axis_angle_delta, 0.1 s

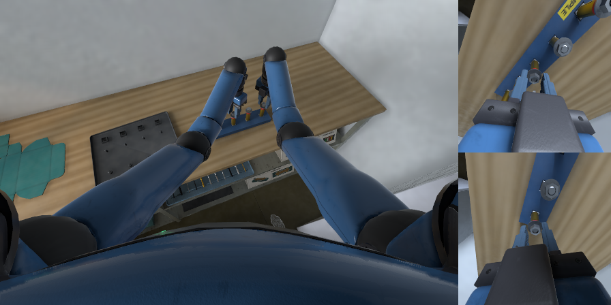R 695 -173 110, 0 -1 -100, 64 77 -1, 30. L 643 -31 109, -1 0 -100, 64 77 0, 30. Base. Camera 95 -1 756, 47 -1 -88, -2 -100 0

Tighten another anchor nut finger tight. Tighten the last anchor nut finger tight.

right position: 0.0 0.0 0.0; rotation: 0.06 -0.19 -0.98 0.1; gripper: 0.0
left position: 0.0 0.0 0.1; rotation: 0.05 0.02 1.00 0.3; gripper: 0.0
base: 0.0 0.0 0.0
